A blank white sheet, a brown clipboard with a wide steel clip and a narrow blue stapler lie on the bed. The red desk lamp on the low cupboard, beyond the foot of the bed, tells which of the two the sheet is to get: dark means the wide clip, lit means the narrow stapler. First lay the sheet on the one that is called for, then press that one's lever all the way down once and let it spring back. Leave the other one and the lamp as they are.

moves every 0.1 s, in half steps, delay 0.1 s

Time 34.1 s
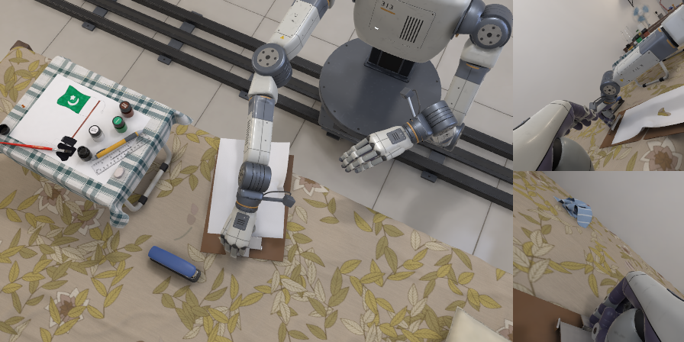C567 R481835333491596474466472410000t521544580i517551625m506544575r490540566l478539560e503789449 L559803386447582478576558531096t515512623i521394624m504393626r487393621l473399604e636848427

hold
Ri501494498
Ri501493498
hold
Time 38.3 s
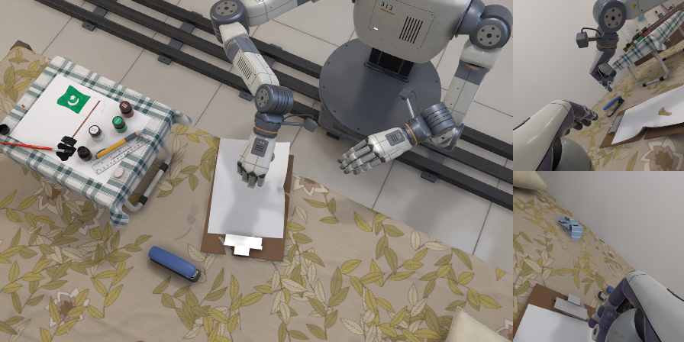C567 R494798368491597476466475409000t521544581i518546624m506544575r490540566l478539560e475776477 L559803385447582478576557531096t515512623i521394624m504393626r487393621l473399604e636848427

Rt497480538i500540504m499515535r499503528l501497516
Rt495456539i501547500m498546546r498531551l499513540
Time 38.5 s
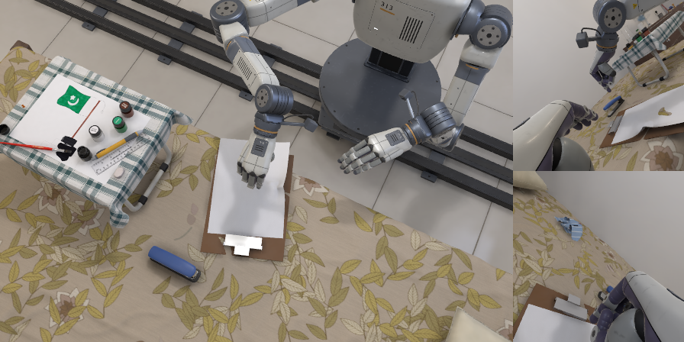C567 R494798368491597476466475409000t520543593i516557627m506543584r490539570l478538561e475776477 L559803385447582478576557531096t515512623i521394624m504393626r487393621l473399604e636848427

Rt496449522i503541497m498558534r498559547l494547545
Rt498466505m500545513r499556524l491565524
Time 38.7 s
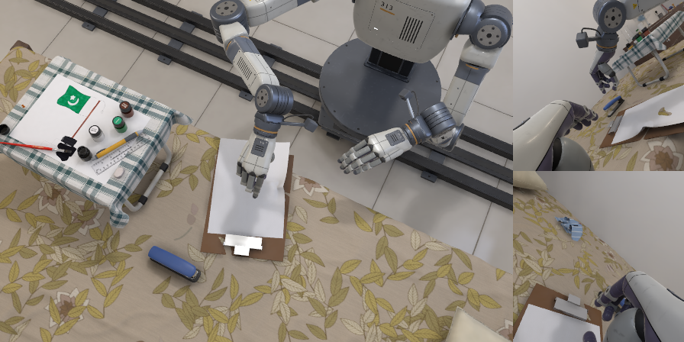C567 R494798368491597476466475409051t517514624i517587628m504573620r489555611l477542592e475776477 L559803385447582478576557531096t515512623i521394624m504393626r487393621l473399604e636848427

Rt499484498i503512497r499536503l497547502
Rt500494498m500507499r500516498l500522493
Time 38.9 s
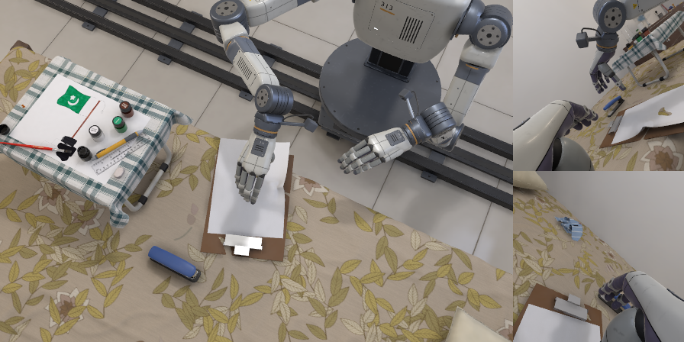C567 R494798368492597476466475409096t515492624i519603625m504602626r488596624l471591608e475776477 L559803385447582478576557531096t515512623i521394624m504393626r487393621l473399604e636848427

Rl501508496
Ri501500500
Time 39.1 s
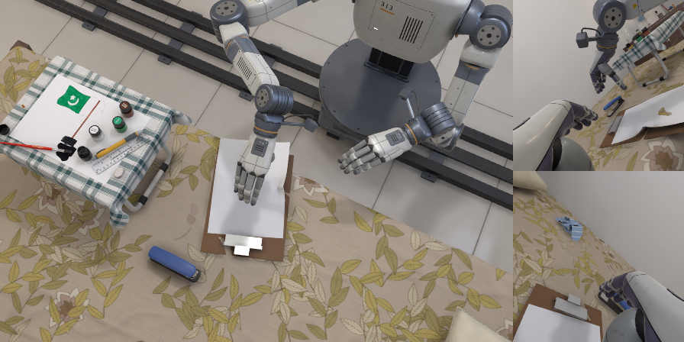C567 R494798368491597476466475409096t515489623i520606624m504605625r488606622l472601604e475776477 L559803385447582478576557531096t515512623i521394624m504393626r487393621l473399604e636848427

hold
hold
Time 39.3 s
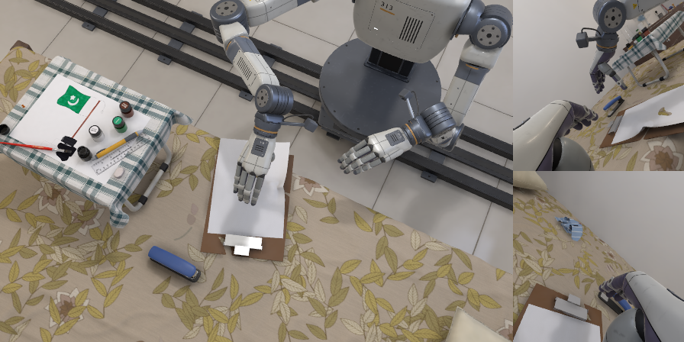C567 R494798368491597476466475409096t516488623i521606624m504606625r488607622l472604602e475776477 L559803385447582478576557531096t515512623i521394624m504393626r487393621l473399604e636848427

hold
hold
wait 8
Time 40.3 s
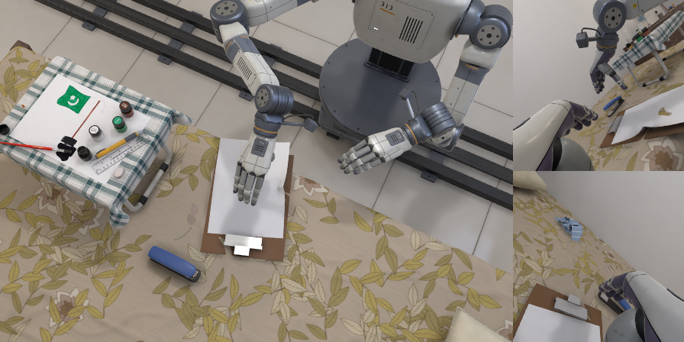C567 R494798368491597476466475409096t516488623i521606624m504606625r488607622l472604602e475776477 L559803385447582478576557531096t515512623i521394624m504393626r487393621l473399604e636848427

done
